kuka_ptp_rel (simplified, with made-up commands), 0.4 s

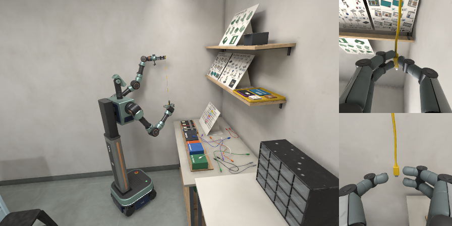R joints 23 10 105 70 -64 48, 631 -97 1112, 59 80 -11, 80 -60 0, 25, tips 0 -21 130, 12 20 131, -12 20 130. L joints 114 -15 46 33 -69 -97, 644 -70 1682, 71 -70 0, 70 71 0, 3, tips 0 12 145, 12 -9 147, -12 -8 147. Torso joints 699. Base. Camera -716 -1699 1800, 60 72 -35, 74 -66 -8

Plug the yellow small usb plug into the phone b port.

R: PTP_REL {A1 2.58, A2 -5.56, A3 -4.14, A4 -4.44, A5 -0.78, A6 -2.22}
R: GRIP(24.4)
L: PTP_REL {A1 -0.03, A2 0.08, A3 -0.04, A4 0.09, A5 0.03, A6 -0.06}
L: GRIP(0.0)
